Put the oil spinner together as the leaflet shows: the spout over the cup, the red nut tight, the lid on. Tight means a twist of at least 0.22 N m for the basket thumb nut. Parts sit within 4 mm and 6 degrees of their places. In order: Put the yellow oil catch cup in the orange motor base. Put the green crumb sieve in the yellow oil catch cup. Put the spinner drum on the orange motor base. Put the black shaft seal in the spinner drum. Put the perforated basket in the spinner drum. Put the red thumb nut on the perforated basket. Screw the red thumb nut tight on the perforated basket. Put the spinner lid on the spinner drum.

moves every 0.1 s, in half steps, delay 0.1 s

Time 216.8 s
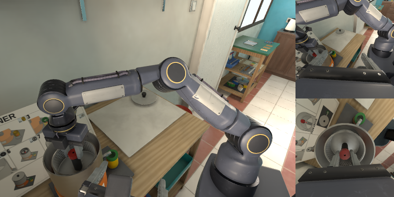C536 R450621333500600499597500477032e524558361 L500581297513547588597514479110e562524221

R504498502500610498500
R504498502500612498500
R504498502500610498500
R504498502500610498500
R504498502500610498500
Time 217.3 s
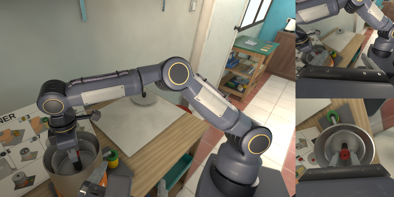C536 R450621333500600500532500405032e525556358 L500581297513547588597514479110e562524221

R504498502500610498500
R504498502498610498500e499498490
R504498502500610498500
R504498502500610500500
R504498502500608500500
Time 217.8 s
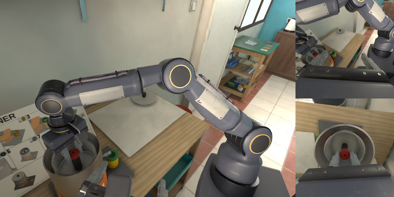C536 R450621333500600500437500423032e525554354 L500581297513547588597514479110e562524221

R504498502500610500500
R504498502500612500500
R504496502500610500500
R504496502500608500500e499500490
R504496502500610498500
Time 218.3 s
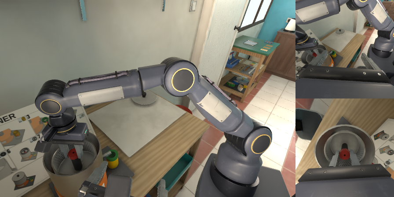C536 R450621333500600500401500513032e527552350 L500581297513547588597514479110e562524221

R504496502500610498500
R504496502500610498500
R504496502500586498500
R504496502500544500500
hold
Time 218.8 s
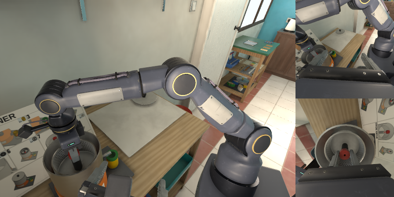C536 R450621333500600500446500584032e527552346 L500581297513547588597514479110e562524221

hold
R504496502500498500514
R504496502500498500509
hold
hold
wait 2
